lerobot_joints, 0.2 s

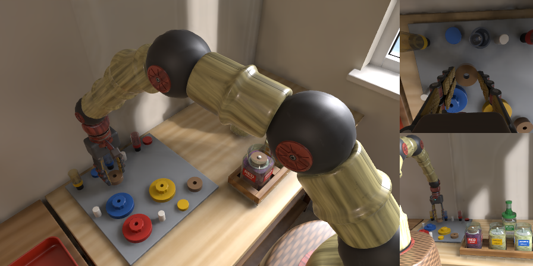R joints -9 45 27 61 0 46 9, 745 110 73, 0 0 -100, 0 -100 0, 49. Torso joints 338. Base. Camera 101 336 854, 51 -51 -70, -71 -70 -1
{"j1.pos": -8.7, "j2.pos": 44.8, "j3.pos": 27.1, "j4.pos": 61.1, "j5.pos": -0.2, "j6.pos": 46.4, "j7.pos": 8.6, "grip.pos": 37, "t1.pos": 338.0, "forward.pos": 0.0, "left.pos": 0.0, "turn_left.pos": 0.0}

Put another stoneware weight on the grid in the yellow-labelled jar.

{"j1.pos": -5.7, "j2.pos": 37.6, "j3.pos": 29.1, "j4.pos": 67.4, "j5.pos": -0.1, "j6.pos": 45.6, "j7.pos": 5.6, "grip.pos": 32, "t1.pos": 338.1, "forward.pos": 0.0, "left.pos": 0.0, "turn_left.pos": 0.0}
